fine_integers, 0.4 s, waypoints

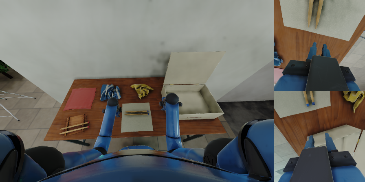R 447 -235 184, 27 -3 -96, 96 0 27, 40. L 433 154 78, 1 0 -100, -100 -5 -1, 22. Base. Camera 104 -3 874, 60 -2 -80, -4 -100 0
44670,-23537,18450,20686,20516,2503,4028,43324,15395,7786,-22762,21623,-99,2188,0,0,0

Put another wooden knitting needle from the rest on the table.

44664,-23530,18462,20684,20514,2492,4028,40914,29880,7752,-23408,20942,2,2340,-6,16,3
